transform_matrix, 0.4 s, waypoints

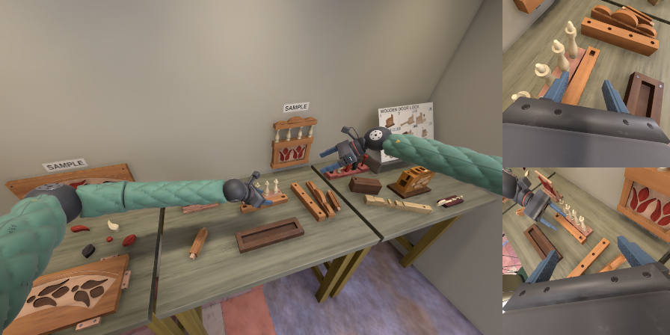R 750 -403 238, 31 70 -64, 92 -40 0, 110. L 730 -153 81, 39 -67 -64, -90 -42 -10, 62. Camera 150 -16 680, 80 -10 -59, -13 -99 0
right matrix: 0.256 0.916 0.311 0.750 0.589 -0.402 0.701 -0.403 0.767 0.004 -0.642 0.238; gripper: 0.110
left matrix: 0.199 -0.901 0.385 0.730 -0.614 -0.421 -0.668 -0.153 0.764 -0.104 -0.637 0.081; gripper: 0.062

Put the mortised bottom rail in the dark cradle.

right matrix: 0.249 0.919 0.306 0.750 0.586 -0.395 0.707 -0.403 0.771 0.003 -0.637 0.238
left matrix: 0.199 -0.899 0.389 0.736 -0.613 -0.424 -0.667 -0.157 0.765 -0.106 -0.635 0.060
